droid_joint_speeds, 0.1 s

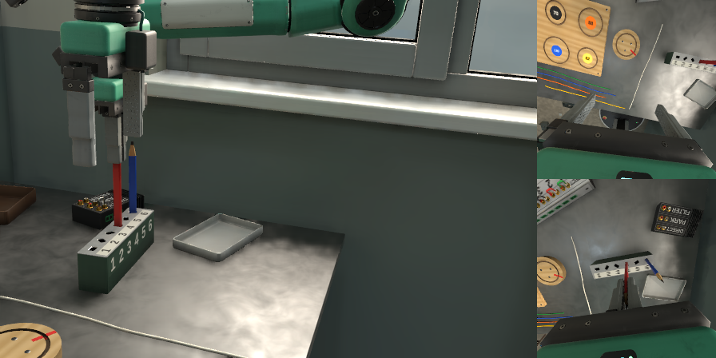R joints 42 10 -32 50 28 -85 17, 703 -209 180, -1 0 -100, 0 -100 0, 6. L joints 70 21 -96 84 72 -75 67, 593 55 284, 0 0 -100, 0 -100 0, 110. Torso joints 945. Camera 331 630 457, 15 -94 -32, -98 -18 6

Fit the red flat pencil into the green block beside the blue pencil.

[0.01, -0.01, 0.00, -0.08, 0.00, 0.07, -0.03, 1.00, 0.00, 0.00, 0.00, 0.01, 0.00, 0.00, 0.00, 0.00, 0.000]
